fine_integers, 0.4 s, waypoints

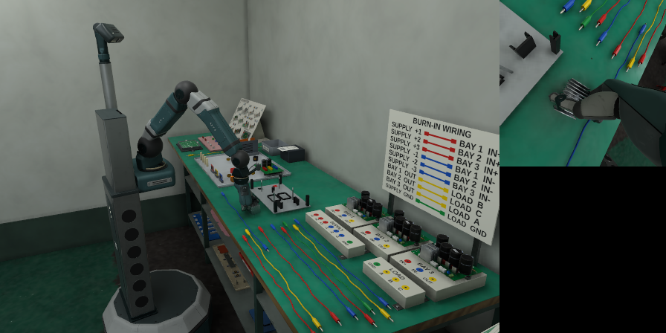R 351 -362 821, 15 58 -80, -20 -77 -60, 0, tips 77 35 109, 22 46 117, 6 36 74. Base. Camera -325 -1685 1527, 45 83 -33, 88 -48 -3
35087,-36250,82128,-24782,3227,-1080,0,7652,3523,10851,2175,4558,11745,597,3551,7435,0,0,0

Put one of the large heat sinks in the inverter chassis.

35092,-36258,81464,-24825,3233,-1077,0,6013,4796,11371,2069,4107,11473,595,3543,7434,2,0,3
